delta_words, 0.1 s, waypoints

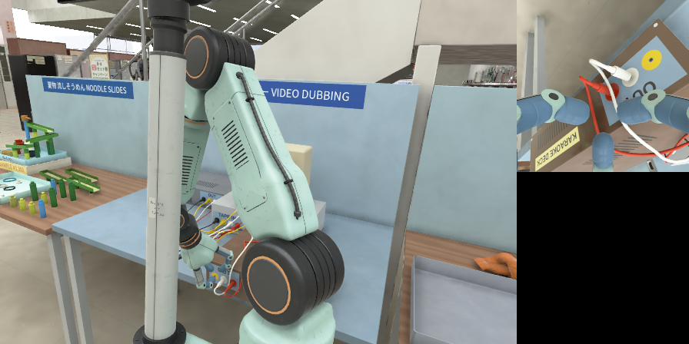R -96 517 724, 36 87 33, 22 -43 88, 26, tips 0 -21 133, 18 11 133, -18 11 133. Base. Camera 622, 1 29 96, 100 -4 0

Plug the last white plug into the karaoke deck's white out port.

R right 8 down 38 away 17 tipaway 9 ccw 13 tipright 16t500499500i500500499m500500500 B500500500
